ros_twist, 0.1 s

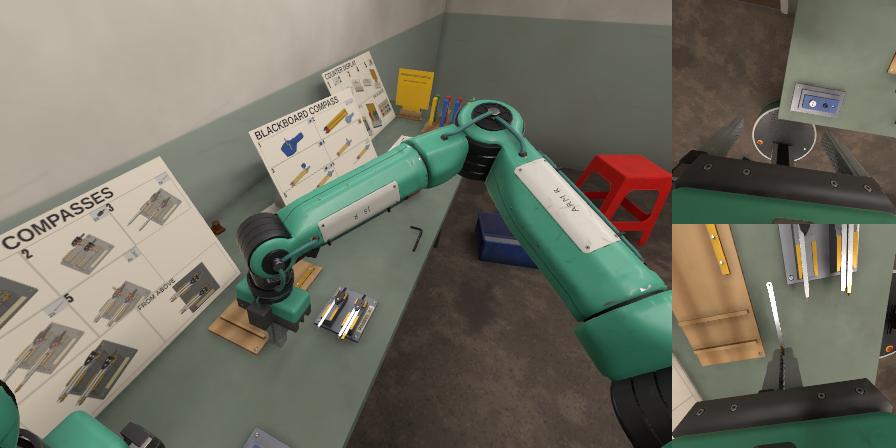R 577 -217 56, 1 4 -100, -100 -1 -1, 4. L 492 92 238, 0 0 -100, 0 -100 0, 110. Base. Camera 325 53 579, 36 -70 -61, -89 -46 0

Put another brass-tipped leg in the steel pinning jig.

right_twist: {linear: {x: -0.137, y: -0.021, z: -0.003}, angular: {x: 0.04, y: -0.01, z: 0.00}}
right_gripper: {position: 0.000}
left_twist: {linear: {x: 0.000, y: 0.000, z: 0.000}, angular: {x: 0.00, y: 0.00, z: 0.00}}
left_gripper: {position: 0.110}
cmd_vel: {linear: {x: 0.000, y: 0.000}, angular: {z: 0.00}}
